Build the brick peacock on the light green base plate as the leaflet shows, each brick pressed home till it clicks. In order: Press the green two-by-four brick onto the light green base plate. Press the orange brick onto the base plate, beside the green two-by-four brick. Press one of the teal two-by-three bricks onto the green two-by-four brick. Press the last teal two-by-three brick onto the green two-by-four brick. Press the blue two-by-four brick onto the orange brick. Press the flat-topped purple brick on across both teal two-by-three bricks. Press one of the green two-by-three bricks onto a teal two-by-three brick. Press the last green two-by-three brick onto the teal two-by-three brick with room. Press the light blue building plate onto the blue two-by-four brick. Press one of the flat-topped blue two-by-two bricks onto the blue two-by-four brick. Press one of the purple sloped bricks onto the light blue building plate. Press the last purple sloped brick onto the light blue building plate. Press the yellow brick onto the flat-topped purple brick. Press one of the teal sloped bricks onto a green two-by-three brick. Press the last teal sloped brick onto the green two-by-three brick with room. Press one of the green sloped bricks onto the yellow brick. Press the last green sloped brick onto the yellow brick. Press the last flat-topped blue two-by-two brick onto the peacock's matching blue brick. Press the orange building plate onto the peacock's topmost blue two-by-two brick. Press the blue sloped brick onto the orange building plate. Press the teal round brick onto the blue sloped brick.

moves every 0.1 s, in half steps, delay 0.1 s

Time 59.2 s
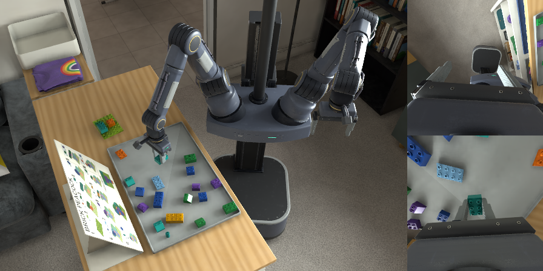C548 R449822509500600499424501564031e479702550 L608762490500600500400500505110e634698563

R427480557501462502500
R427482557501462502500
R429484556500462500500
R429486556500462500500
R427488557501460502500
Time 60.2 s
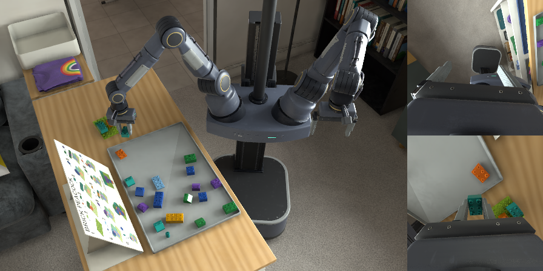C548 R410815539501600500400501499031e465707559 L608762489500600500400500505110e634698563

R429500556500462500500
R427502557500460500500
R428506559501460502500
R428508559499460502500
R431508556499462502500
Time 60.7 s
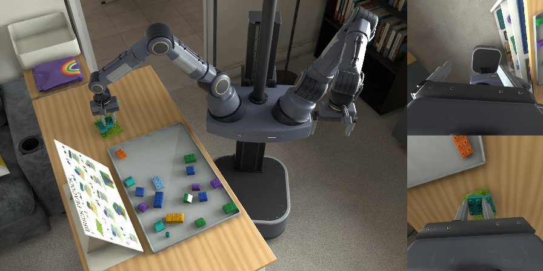C548 R388817555500600500408500460031e453715559 L608762489500600500400500505110e634698563

R436510552501466502500
R454516536500474500500
R472520525500484500500
R487512512501492502500
hold
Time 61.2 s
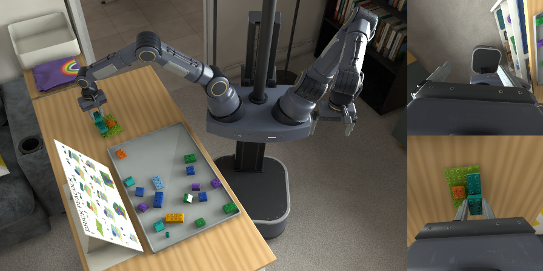C548 R377821563500600500419500442031e445723561 L607762490500600500400500505110e634698563

R502498501
hold
hold
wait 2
R504496501
hold
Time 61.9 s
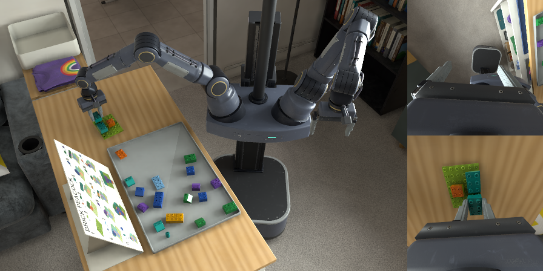C548 R377821563500600500419500442031e445723561 L607762490500600500400500505110e634698563

hold
hold
R501502502
R501508502
R501510502
R502512501
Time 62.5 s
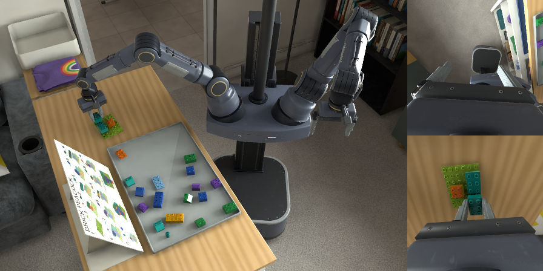C548 R377822563500600500419500442031e444724561 L607762490500600500400500505110e634698563

R502512501
R502512501
R502508501
R504506501
R504504501
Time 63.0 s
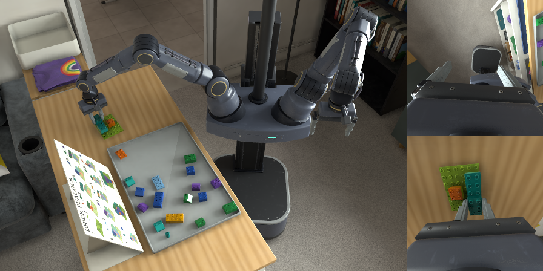C548 R377826563500600500419500442031e443725560 L607762490500600500400500505110e634698563

R502502499
R500502500
R501504502
R503506503
R503510503
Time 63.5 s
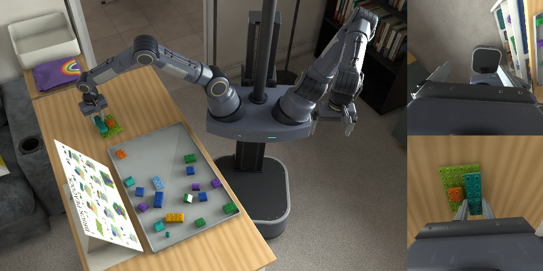C548 R377827563500600500419500442031e443725560 L608762490500600500400500505110e634698563

R503516503499500498500e493512492
R503520503
R503516503
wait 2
R503508503
R503500503500500500512
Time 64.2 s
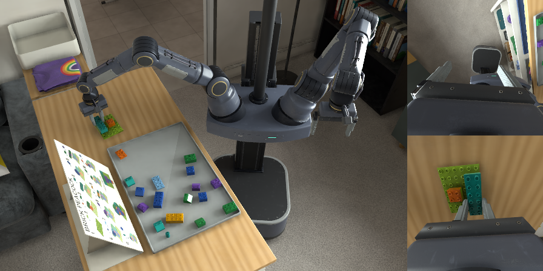C548 R377828563500600500419500442031e442726559 L608762490500600500400500505110e634698563

hold
R503498503
hold
hold
hold
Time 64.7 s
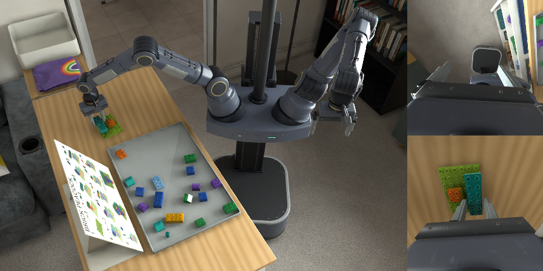C548 R377828563500600500419500442043e443726559 L607762490500600500400500505110e634698563

hold
hold
R505476496500502500506
R511456488
R526454469500506500500
R544468445500510500500
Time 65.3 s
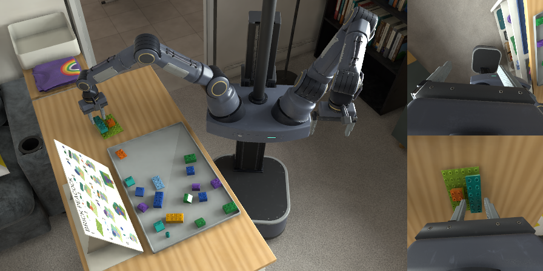C548 R379821560500600500417500444048e446722559 L608762490500600500400500505110e634698563

R559480424500514500500
R567486416500518500500
R572490412500518500500
R570492413500516500500
R570494413500516500500
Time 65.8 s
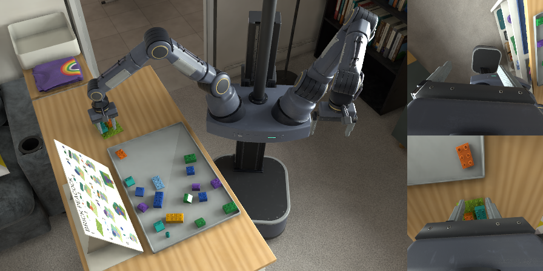C548 R399818535500600500409500458049e458713554 L608762490500600500400500505110e634698563

R572496410499518498500
R570496413498518499500
R568498413498518501500
R570502413500518500500
R572504410499516498500e529500458
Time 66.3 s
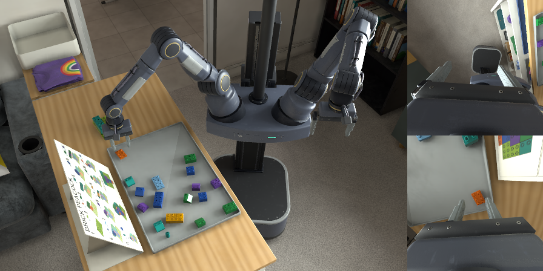C548 R416818513500600500404500472049e466710548 L608762490500600500400500505110e634698563

R572506410500516500500
R568506413500518500500
R568508413500518500500
R568512413499518498500
R572514410498516499500
